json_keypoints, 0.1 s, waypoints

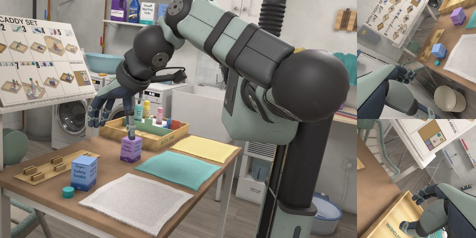R 453 -396 203, -2 -5 -100, 92 -39 0, 46, tips 12 10 104, 20 69 105, 6 69 105, -8 34 55. L 408 276 285, 0 0 -100, -76 64 0, 81, tips 13 10 103, 18 -89 104, 3 -89 105, -11 -90 102. Base. Camera 309 889 480, -4 -97 -25, -99 1 12
{"right": {"points": [454.8, -389.9, 322.7, 422.3, -383.4, 202.7, 483.0, -409.1, 203.0], "thumb": [12.3, 10.3, 103.9], "index": [19.9, 68.8, 105.3], "middle": [5.6, 68.9, 104.9], "ring": [-8.1, 33.7, 55.4]}, "left": {"points": [408.6, 275.9, 404.7, 370.0, 308.6, 284.8, 447.0, 243.8, 284.6], "thumb": [12.6, 10.3, 103.3], "index": [17.7, -89.0, 104.3], "middle": [3.4, -89.5, 105.3], "ring": [-10.6, -90.1, 102.1]}, "base": [0.0, 0.0, 0.000]}

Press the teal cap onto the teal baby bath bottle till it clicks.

{"right": {"points": [478.5, -277.2, 319.8, 445.2, -275.7, 199.9, 509.0, -295.2, 200.4], "thumb": [12.5, 10.0, 103.7], "index": [19.8, 69.0, 105.3], "middle": [5.6, 69.1, 104.9], "ring": [-8.1, 34.0, 54.9]}, "left": {"points": [408.6, 276.0, 404.7, 370.0, 308.5, 284.8, 447.0, 243.7, 284.6]}, "base": [-0.3, 0.1, 0.000]}
